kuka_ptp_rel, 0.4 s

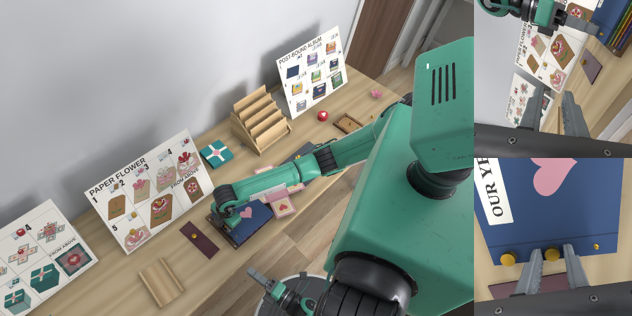R joints 24 12 -56 81 -154 85 156, 485 -43 858, 0 0 -100, -96 28 0, 27. L joints -19 24 -57 93 68 57 41, 317 85 919, 99 -16 -3, -5 -15 -99, 23. Torso joints 911. Base. Camera 192 444 2068, 27 -52 -81, -88 -48 1

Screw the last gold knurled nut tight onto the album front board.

R: PTP_REL {A1 0.14, A2 0.21, A3 -0.07, A4 1.05, A5 -0.21, A6 0.72, A7 0.24}
R: GRIP(39.9)
